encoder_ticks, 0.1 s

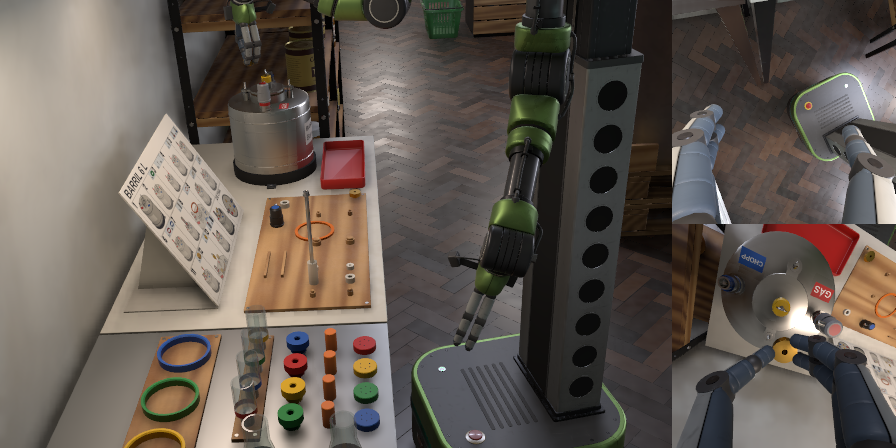R joints 24 21 90 -27 -86 -134, 558 -477 317, -2 6 -100, -27 96 7, 17, tips 0 -18 145, 12 15 146, -12 16 147. L joints 58 -5 64 15 -107 -8, 240 339 12, 21 -27 -94, -52 -84 12, 126, tips 0 75 145, 12 -74 147, -12 -74 147. Torso joints 817. Base. Camera 670 1498 868, -14 -87 -47, -98 19 -6
2318,2282,3073,1740,1071,528,17,0,-18,145,12,15,146,-12,16,147,2709,1994,2773,2218,831,1958,126,0,75,145,12,-74,147,-12,-74,147,817,0,0,2048

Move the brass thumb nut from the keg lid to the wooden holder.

2279,2185,3227,1736,1011,514,2,0,-6,140,12,6,143,-12,6,142,2710,1994,2774,2218,831,1957,126,0,75,145,12,-74,147,-12,-74,147,817,0,0,2048
